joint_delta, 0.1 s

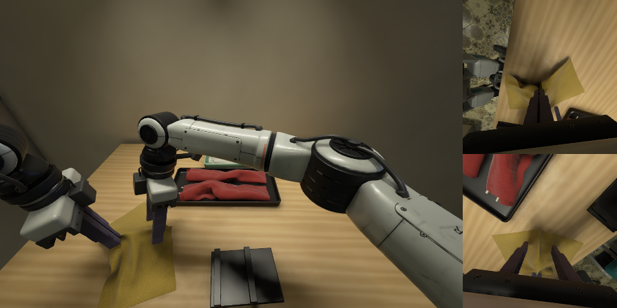R joints 90 -14 -88 58 101 -82 -49, 421 192 54, -14 23 -96, -86 -51 0, 61. L joints 87 75 -79 127 -84 85 170, 375 263 75, 10 -19 -98, 88 47 0, 2. Torso joints 316. Base. Head 0 34. Camera 158 0 454, 82 0 -57, 0 -100 0

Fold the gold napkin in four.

R499503501504500502501500 L503498503499505505502499 B500500500 E500501
